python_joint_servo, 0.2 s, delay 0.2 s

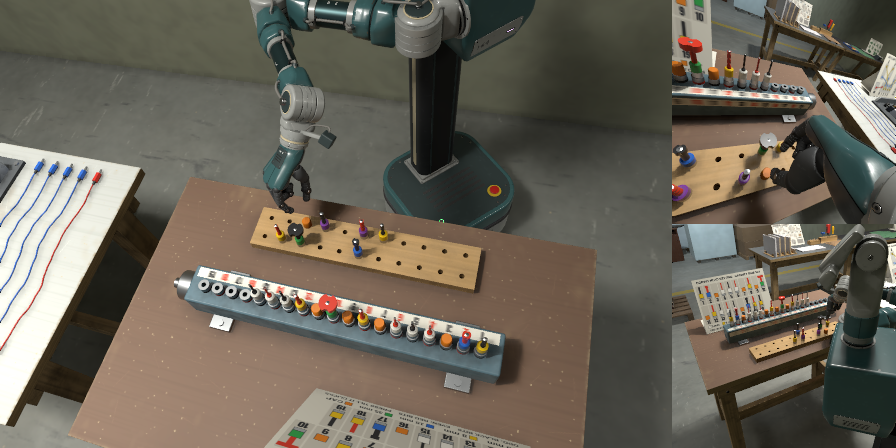R joints 88 141 -85 130 61 -69 80, 194 -572 909, 24 3 -97, 17 -99 1, 16, tips 15 25 125, 15 68 126, 6 43 74, -10 41 66, -21 40 59. Torso joints 571. Base. Camera 808 -673 1874, -47 13 -87, 49 86 -13
arm.servo_j([1.543, 2.469, -1.482, 2.271, 1.064, -1.199, 1.388])
arm.gripper.move(0.016)
arm.move_thumb(0.015, 0.025, 0.125)
arm.move_index(0.015, 0.068, 0.126)
arm.move_middle(0.006, 0.043, 0.074)
arm.move_ring(-0.010, 0.041, 0.066)
arm.move_little(-0.021, 0.040, 0.059)
torso.move(0.571)
base.move(0.000, 0.000, 0.000)

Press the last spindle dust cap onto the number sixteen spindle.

arm.servo_j([1.543, 2.475, -1.495, 2.284, 1.051, -1.198, 1.403])
arm.move_thumb(0.015, 0.024, 0.125)
arm.move_middle(0.006, 0.044, 0.074)
arm.move_ring(-0.010, 0.041, 0.067)
arm.move_little(-0.021, 0.039, 0.059)
